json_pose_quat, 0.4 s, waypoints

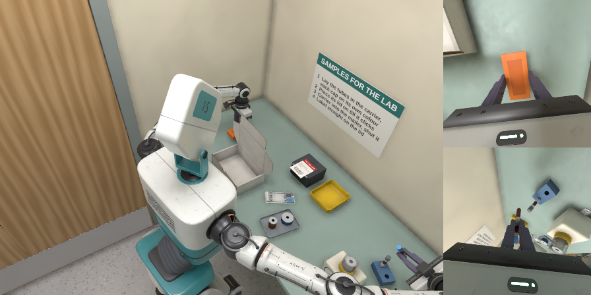R 492 -591 185, 51 62 -60, -84 19 -51, 12. L 609 332 43, 0 0 -100, 18 98 0, 59. Base. Camera -288 -570 1196, 45 54 -71, 76 -65 0
{"right": {"position": [0.492, -0.591, 0.185], "rotation": [0.446, -0.634, 0.631, 0.043], "gripper": 0.012}, "left": {"position": [0.609, 0.332, 0.043], "rotation": [0.000, 0.091, 0.996, 0.000], "gripper": 0.059}, "base": [0.000, 0.000, 0.000]}

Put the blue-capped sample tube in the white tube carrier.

{"right": {"position": [0.497, -0.550, 0.210], "rotation": [0.423, -0.789, 0.446, -0.007], "gripper": 0.009}, "left": {"gripper": 0.048}}
